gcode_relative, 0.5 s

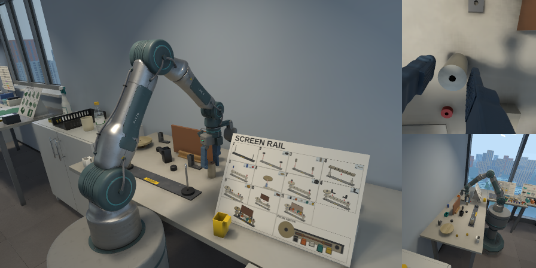R 536 125 61, -1 0 -100, 100 -2 -1, 49. Base. Camera -128 -716 588, 55 77 -34, 80 -60 -7

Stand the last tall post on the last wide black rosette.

G91 G1 X-2.2 Y0.1 Z-7.1 A0.0 B0.0 C0.0 S28.2
